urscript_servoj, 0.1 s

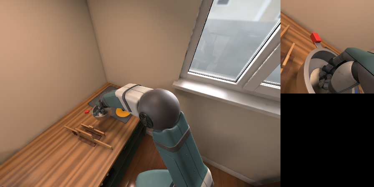R joints -49 28 99 15 0, 458 473 184, 1 2 -100, 67 75 2, 4, tips 15 37 124, 25 55 126, 6 55 125. Torso joints 630. Base. Head 4 42. Camera 24 179 769, 74 5 -67, 7 -100 0
servoj([-0.8465, 0.4964, 1.7198, 0.2600, 0.0054])
rq_move(245)
set_thumb([0.015, 0.037, 0.124])
set_index([0.025, 0.055, 0.126])
set_middle([0.006, 0.055, 0.125])
set_torso([0.630])
set_base([0.000, 0.000, 0.0000])
set_head([0.0714, 0.7314])

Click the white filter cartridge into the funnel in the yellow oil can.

servoj([-0.8466, 0.4958, 1.7190, 0.2611, 0.0058])
rq_move(255)
set_thumb([0.016, 0.053, 0.119])
set_index([0.023, 0.048, 0.123])
set_middle([0.005, 0.046, 0.120])
set_base([0.002, 0.000, 0.0130])
